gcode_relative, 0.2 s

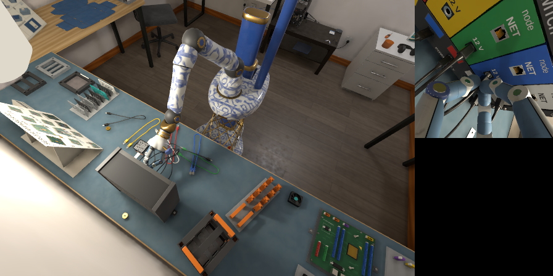R 723 -130 129, 84 -7 -53, 19 -89 42, 2, tips 0 -14 147, 1 1 144, -9 6 147. Base. Camera 937 221 953, -49 -18 -85, -45 89 7

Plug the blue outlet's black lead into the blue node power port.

G91 G1 X-4.2 Y0.2 Z0.2 A0.0 B0.0 C0.0 S0.0
M100 (thumb) 0.0 1.3 -1.0
M100 (index) -2.7 -2.1 -2.4
M100 (middle) 1.4 -2.8 -2.6
M100 (base) 0.4 -0.1 0.0
